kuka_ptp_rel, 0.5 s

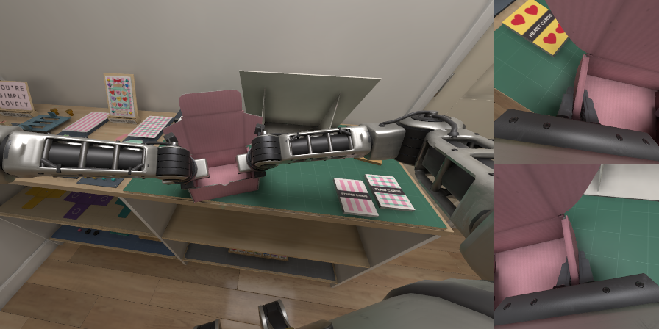R joints 75 39 -95 113 39 -75 83, 491 -123 31, 57 0 -82, 0 -100 0, 9. L joints 94 24 -115 108 48 -67 100, 494 65 37, 58 -1 -82, 0 -100 1, 13. Torso joints 419. Base. Head -14 45. Camera 118 -19 434, 69 -17 -71, -24 -97 0

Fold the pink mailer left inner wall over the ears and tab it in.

R: PTP_REL {A1 -0.02, A2 0.05, A3 -0.01, A4 0.03, A5 -0.03, A6 0.04, A7 0.01}
R: GRIP(7.7)
L: PTP_REL {A1 -0.35, A2 0.01, A3 -0.04, A4 0.11, A5 -0.70, A6 -0.16, A7 0.43}
L: GRIP(6.9)
